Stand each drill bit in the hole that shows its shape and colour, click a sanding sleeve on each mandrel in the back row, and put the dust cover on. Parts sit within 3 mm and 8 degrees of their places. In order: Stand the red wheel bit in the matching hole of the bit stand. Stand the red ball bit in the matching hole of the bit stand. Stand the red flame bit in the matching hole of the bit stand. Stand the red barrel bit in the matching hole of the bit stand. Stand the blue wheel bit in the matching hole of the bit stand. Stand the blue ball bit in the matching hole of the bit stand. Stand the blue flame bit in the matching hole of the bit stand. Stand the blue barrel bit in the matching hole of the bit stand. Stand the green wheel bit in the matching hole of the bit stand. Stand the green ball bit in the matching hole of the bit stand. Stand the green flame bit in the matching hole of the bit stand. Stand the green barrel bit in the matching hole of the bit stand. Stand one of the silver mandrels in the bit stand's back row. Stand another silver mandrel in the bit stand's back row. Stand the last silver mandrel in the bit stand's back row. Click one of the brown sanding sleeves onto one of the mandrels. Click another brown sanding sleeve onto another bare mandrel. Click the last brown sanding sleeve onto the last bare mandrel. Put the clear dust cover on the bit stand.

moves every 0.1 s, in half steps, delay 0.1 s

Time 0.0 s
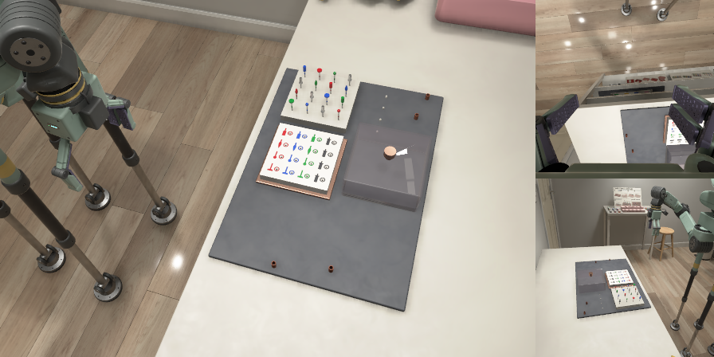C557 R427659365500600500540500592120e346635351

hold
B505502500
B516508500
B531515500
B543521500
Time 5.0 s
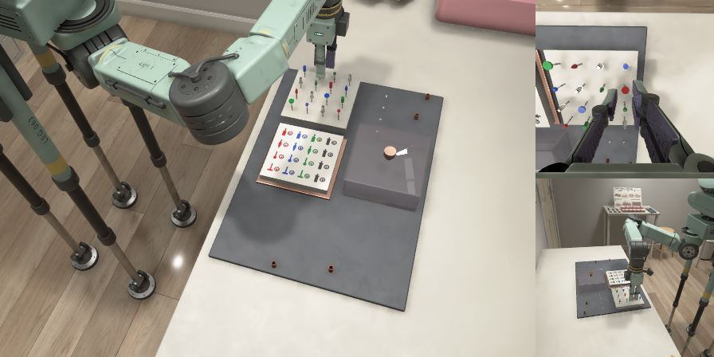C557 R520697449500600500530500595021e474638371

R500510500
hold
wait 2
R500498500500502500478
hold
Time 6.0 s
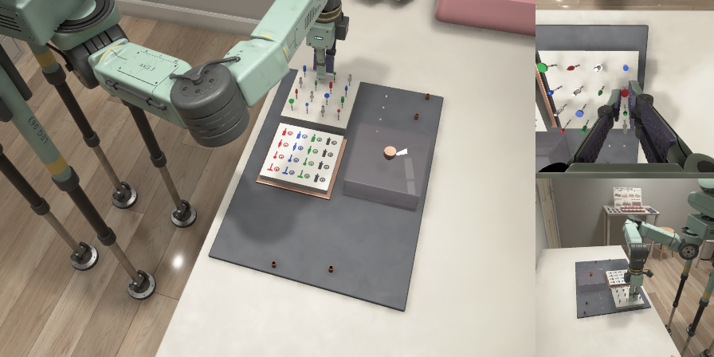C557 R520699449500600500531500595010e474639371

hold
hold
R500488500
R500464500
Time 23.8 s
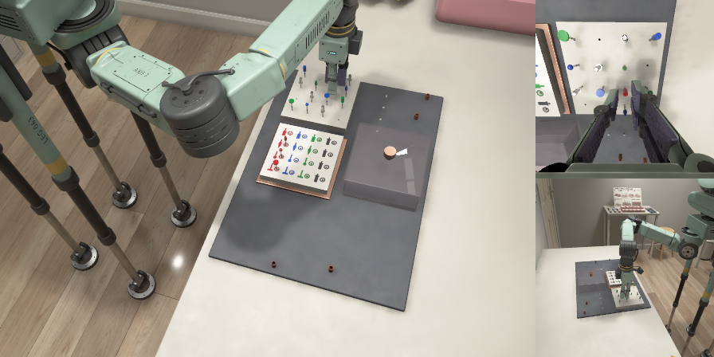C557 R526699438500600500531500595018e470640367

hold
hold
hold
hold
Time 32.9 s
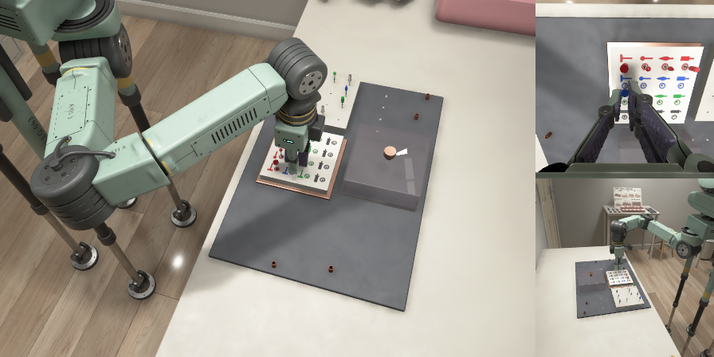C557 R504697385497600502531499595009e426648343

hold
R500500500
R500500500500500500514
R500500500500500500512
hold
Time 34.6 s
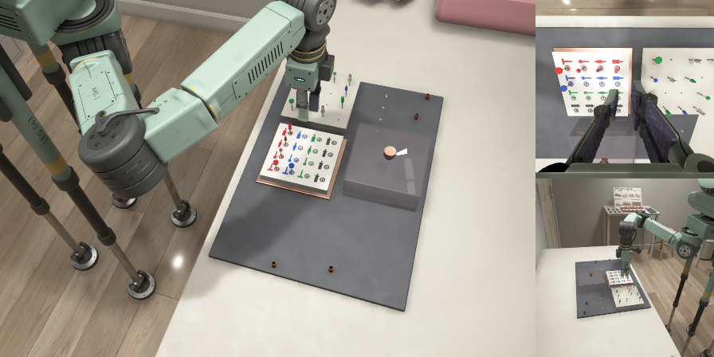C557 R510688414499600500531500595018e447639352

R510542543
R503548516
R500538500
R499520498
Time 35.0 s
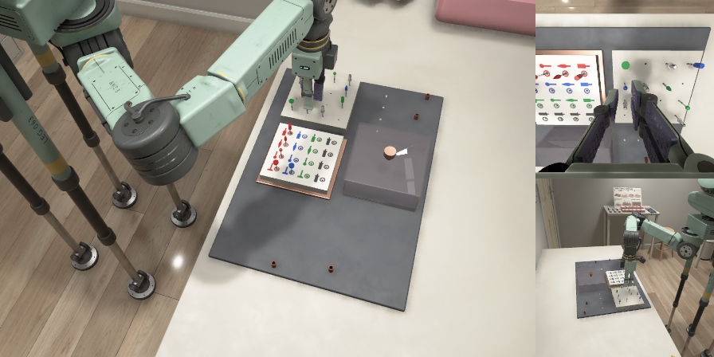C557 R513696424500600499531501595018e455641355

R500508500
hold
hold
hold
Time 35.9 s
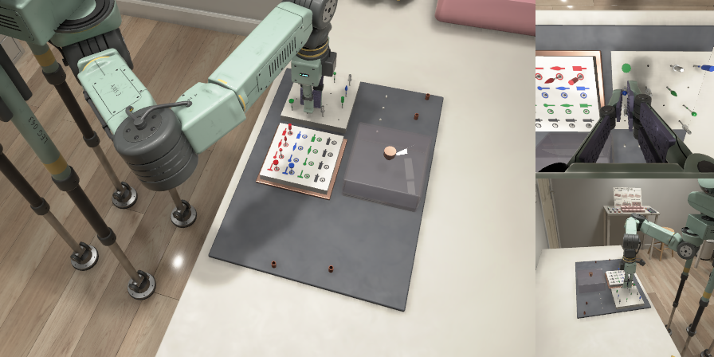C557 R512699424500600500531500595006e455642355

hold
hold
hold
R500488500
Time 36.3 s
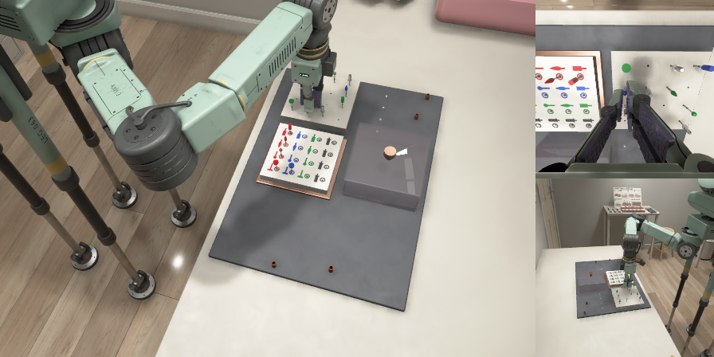C557 R512699424500600500531500595004e455642355

R500468500
R497456484
R491460455501500502500
R485472427e442496471
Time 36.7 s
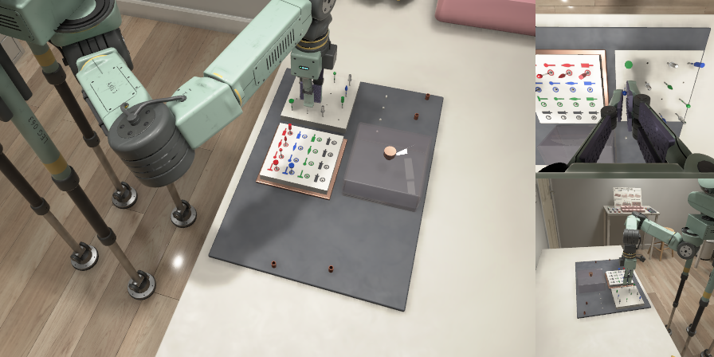C557 R512692422500600500531500595004e454640355

R482488411503500503500e432508466
R481498406e430512468
R480504410501500504500
R484506425
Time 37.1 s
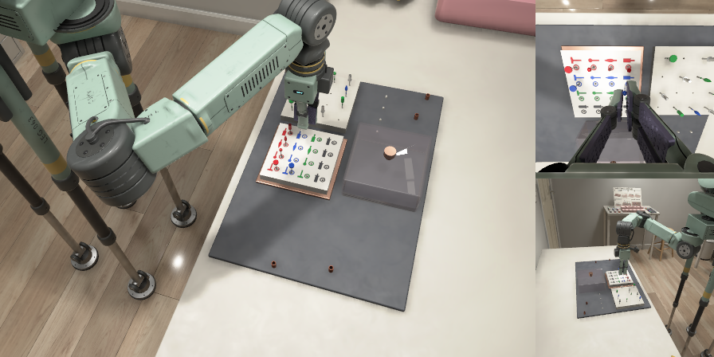C557 R508690404498600502531499595004e441641348

R487510441
R492514459499500502500
R496514480
R500510494
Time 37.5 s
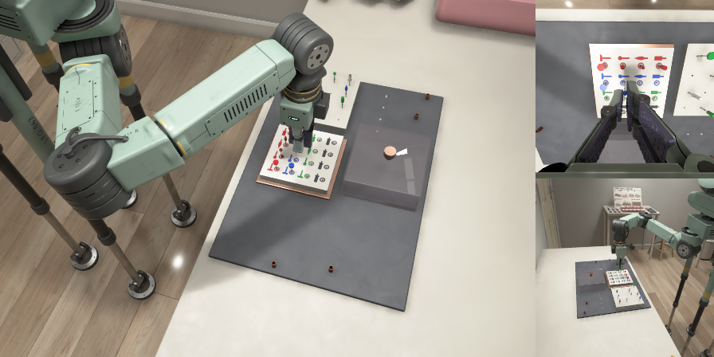C557 R506692393497600502531499595004e432644345

R500504500
hold
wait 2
R500508500
R500516500
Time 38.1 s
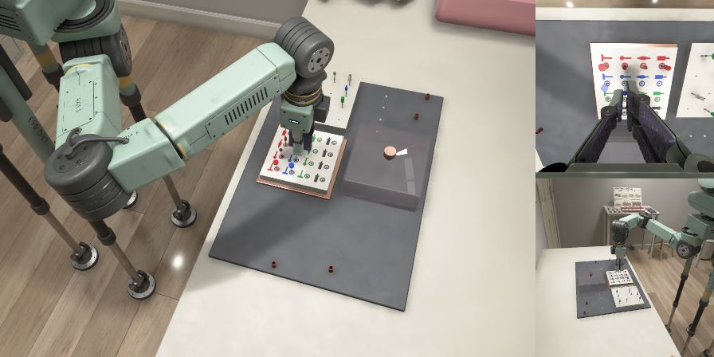C557 R506693393496600501531500595004e432645345

R500522500
R500524500
R500518500
hold
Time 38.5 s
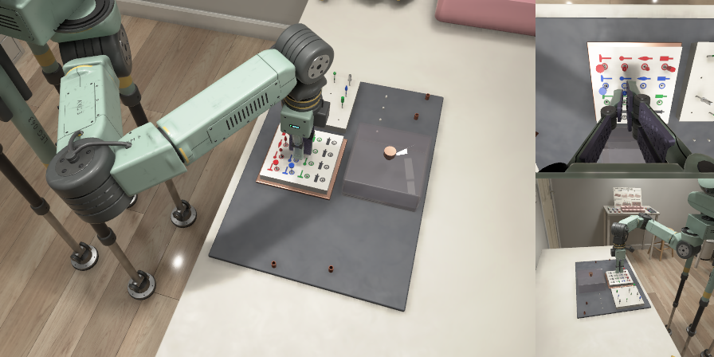C557 R506697393496600501531500595004e432647345

hold
hold
R500500500500500500514
R500500500500500500512
hold
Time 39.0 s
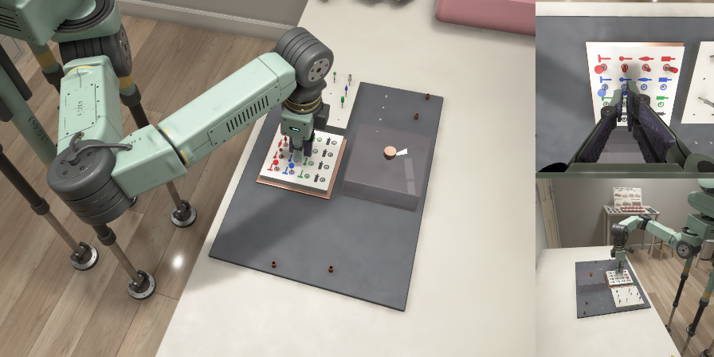C557 R506698393497600501531500595004e432647344

hold
hold
hold
R500488500
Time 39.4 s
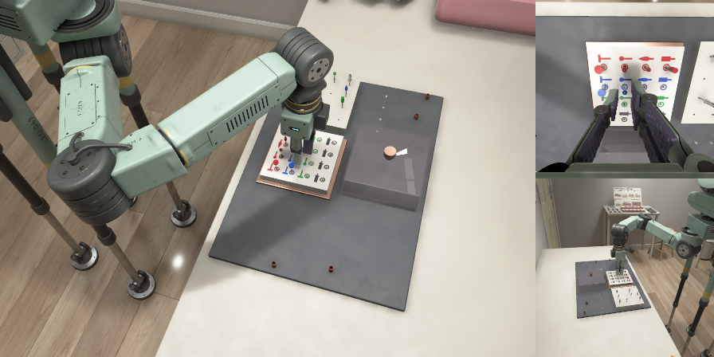C557 R506698393497600501531500595018e432647344

R500466500
R511450516
R530448545499500498500
R549460573
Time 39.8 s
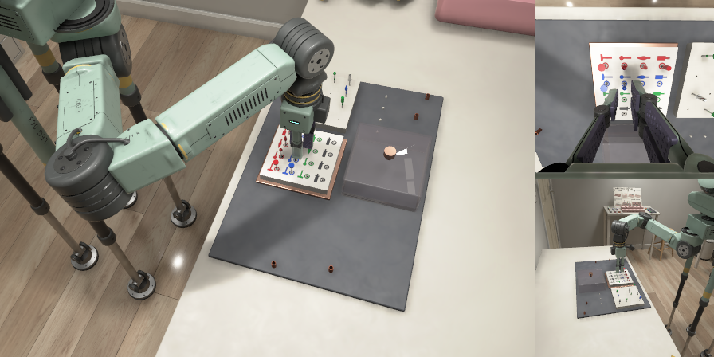C557 R507692393497600501531500595018e433644345

R559476589499500498500
R563488594499500498500
R564494598
R564500596499500496500
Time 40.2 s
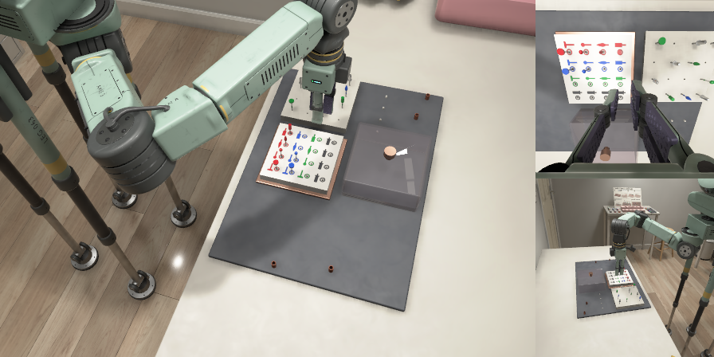C557 R516686408498600501531500595018e450639353

R564504596
R556516584
R544532566
R529548542
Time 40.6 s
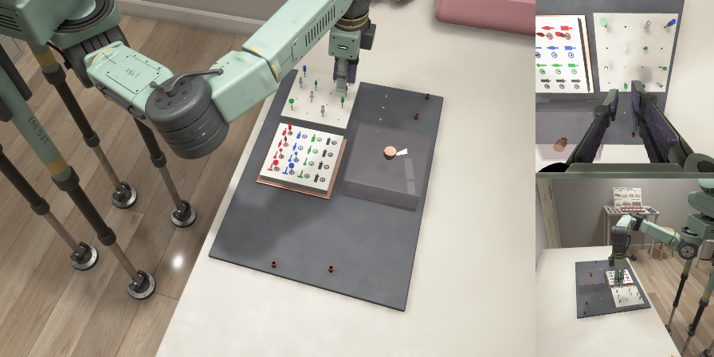C557 R530687430499600500531500595018e468637366

R514554519
R503546503
R499532498499500498500
R499516498
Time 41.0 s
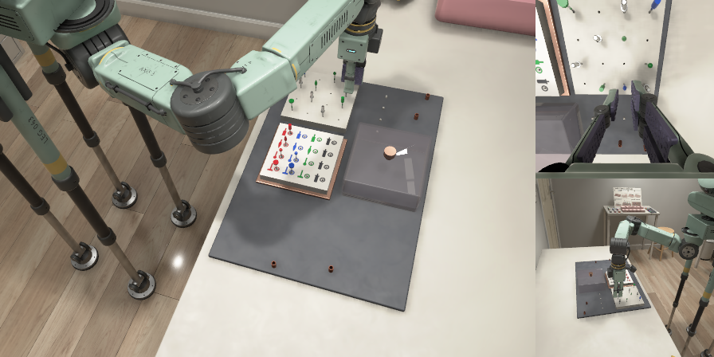C557 R534697435499600500531500595018e473642369

hold
hold
hold
hold
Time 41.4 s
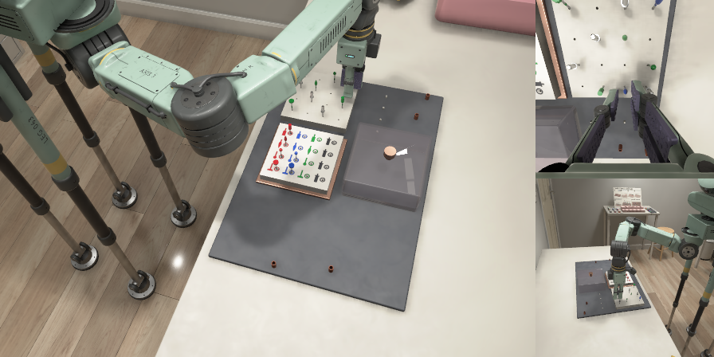C557 R534699435500600500531500595018e473642369

R500500500500500500482
hold
hold
hold
hold
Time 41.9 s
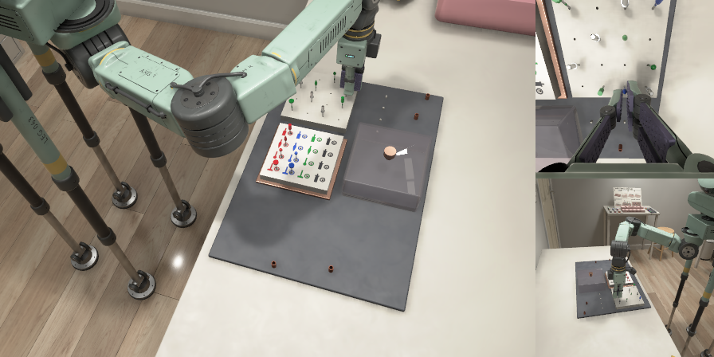C557 R534699435500600500531500595005e473642369

hold
hold
hold
R500496500
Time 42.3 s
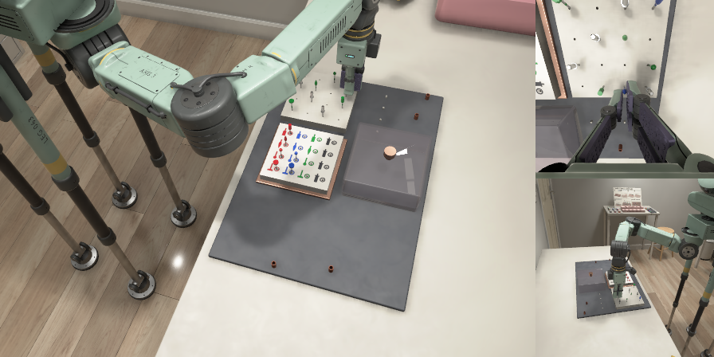C557 R534699435500600500531500595004e473642369

R500476500
R497452497
R486434481
R472432460
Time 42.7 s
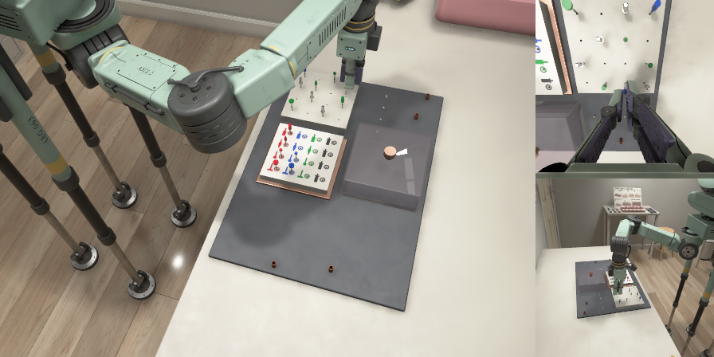C557 R534692435500600500531500595004e473640369

R454454434501500502500
R440482417501500504500
R433502407e413504438
R434508409501500504500
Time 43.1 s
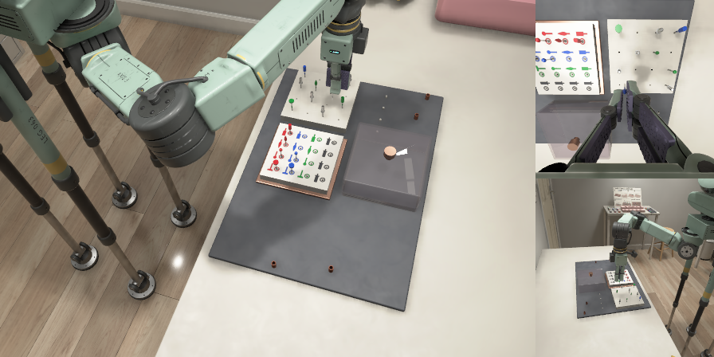C557 R524685421500600500531500595004e461637361

R438514416501500504500
R445524426500500506500
R458532441499500504500
R470534461
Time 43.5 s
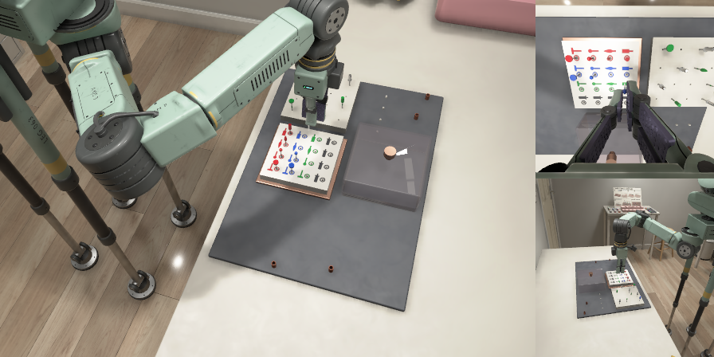C557 R512688404497600501531500595004e444640350

R486528479
R493518492
R499508496
hold
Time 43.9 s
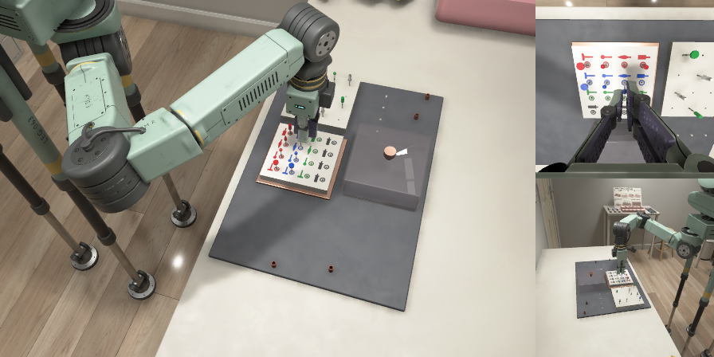C557 R509693400497600501531500595004e438643347

R500500500
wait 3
R500508500
R500516500
R500524500
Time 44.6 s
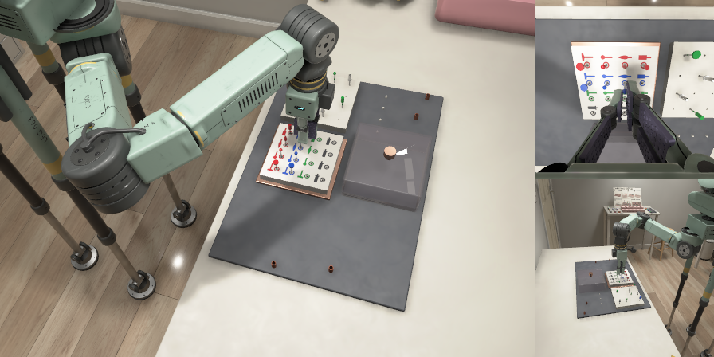C557 R509694400497600501531500595004e438644347

R500524500
R500516500
hold
hold
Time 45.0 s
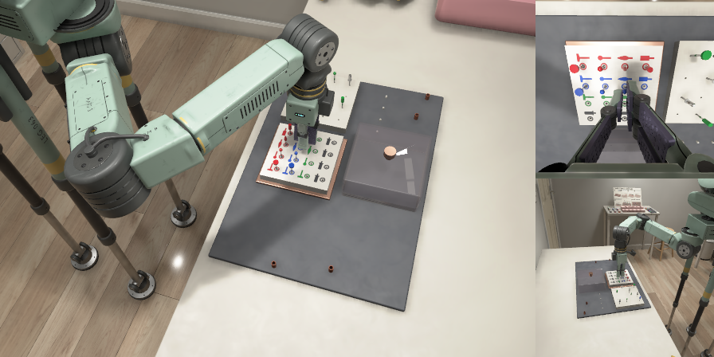C557 R509698400497600501531500595004e438646346

hold
R500500500500500500514
R500500500500500500512
hold
hold
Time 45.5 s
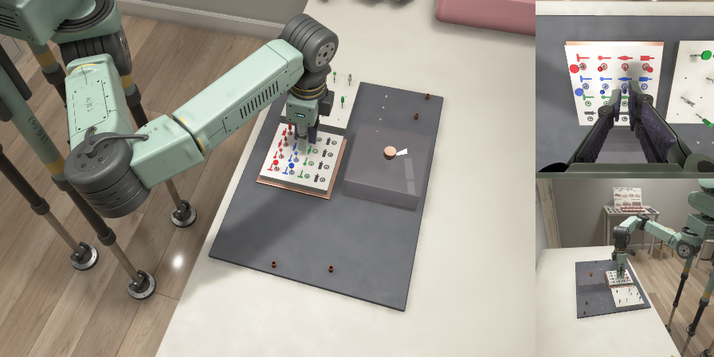C557 R509698400497600501531500595013e438646346

R500488500
R501466502
R501454518
R504454549
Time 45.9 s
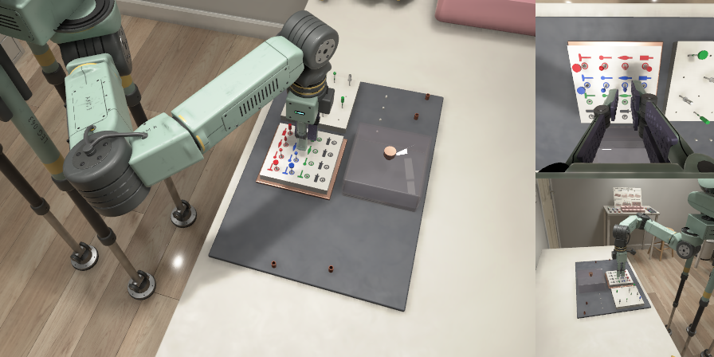C557 R509695400497600501531500595018e438645347

R507468579
R507484602499500498500
R507496608
R508500614499500498500
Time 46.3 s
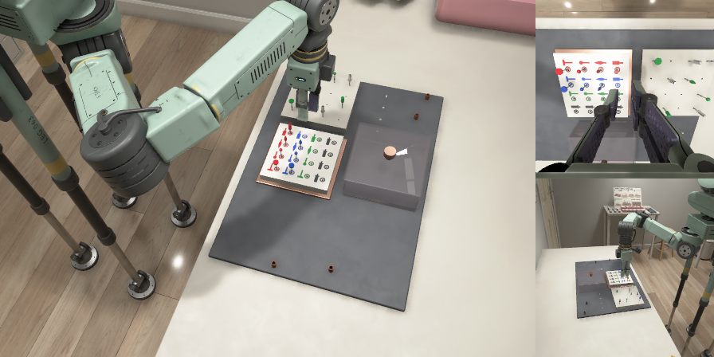C557 R510688412497600501531500595018e447639352

R510502612501500498500e570472553
R508502612501500498500e571476558
R507508602
R507520590501500498500
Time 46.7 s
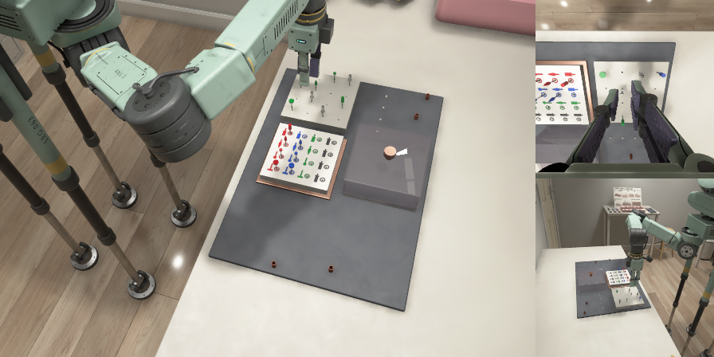C557 R511688438499600500531501595018e462634363

R506536563
R502544529
R500544506
R499530498
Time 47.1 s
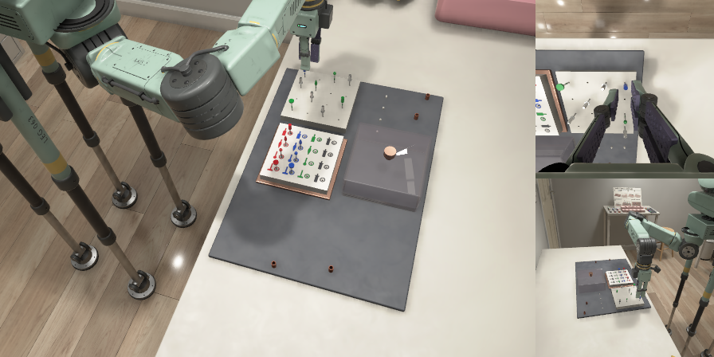C557 R512693451500600500531500595018e472635371

R501514498
hold
hold
hold
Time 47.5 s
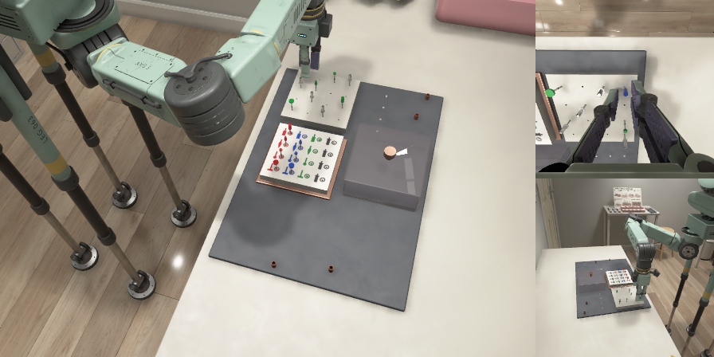C557 R512699451500600500531500595018e472637370

R500500500500500500482
hold
hold
hold
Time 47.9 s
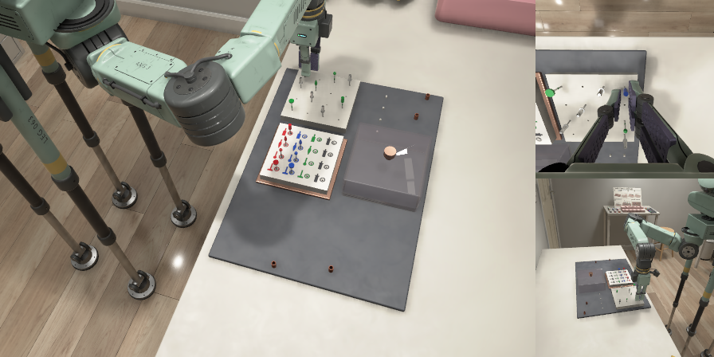C557 R512699451500600500531500595010e472637370

hold
hold
hold
hold
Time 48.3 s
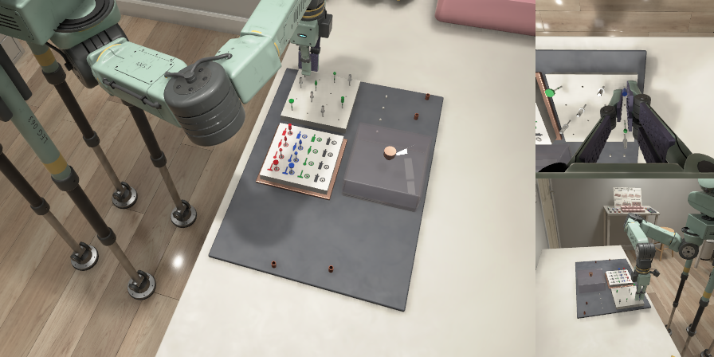C557 R512699451500600500531500595005e472637370

R500486500
R500464500
R499442488
R498430465
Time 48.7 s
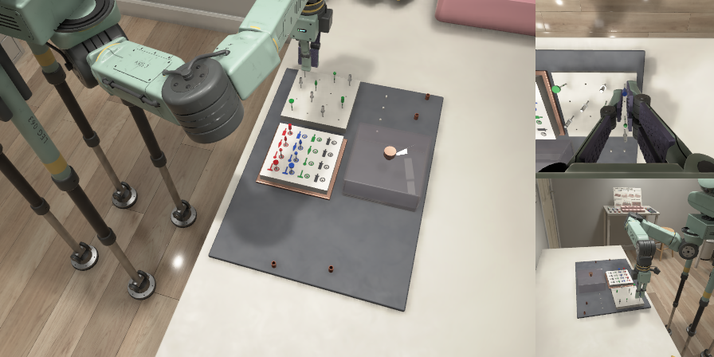C557 R512694451500600500531500595005e472635370

R497442434
R498470407501500502500
R497494390
R495504385499500504500
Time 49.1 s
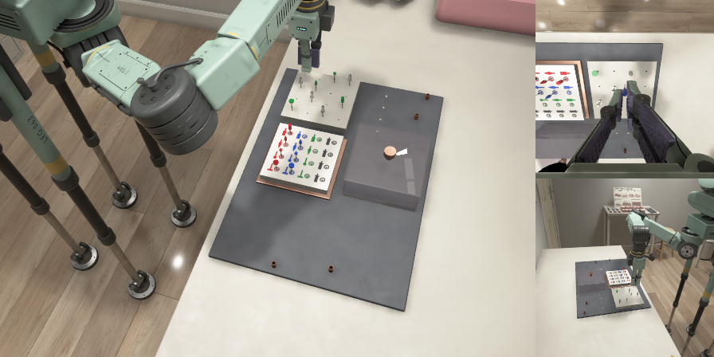C557 R512684436500600501531499595005e463633363

R495510391
R496520401499500502500
R498530415
R499534438
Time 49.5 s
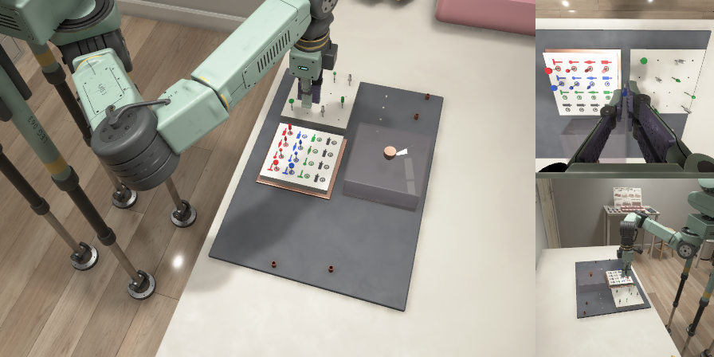C557 R511687414498600501531499595005e449639353

R499530461
R499522484
R500512494
R500506500501500502500
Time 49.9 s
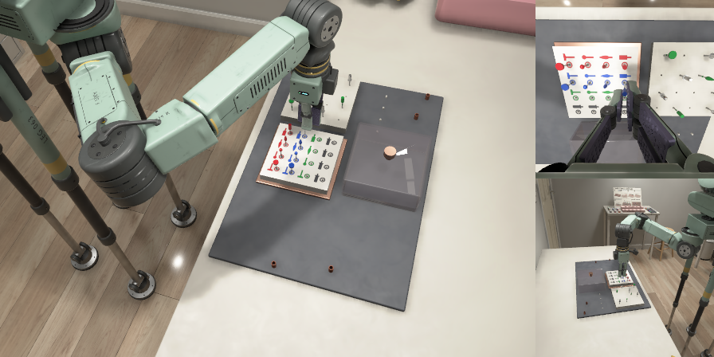C557 R511693407498600501531500595005e444643349

hold
hold
hold
R500506500
R500514500
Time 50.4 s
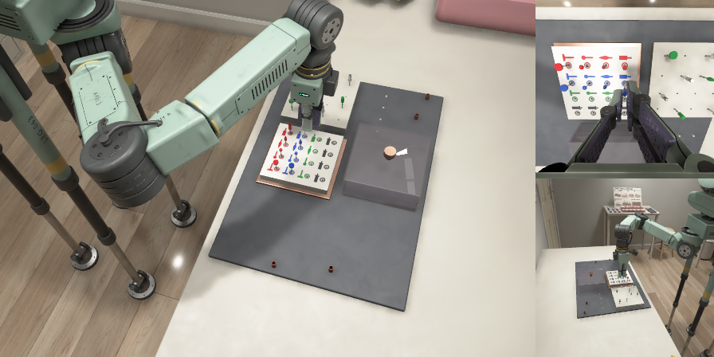C557 R511693407497600501531500595005e444643349

R500524500e498504499
R500524500
R500516500
hold
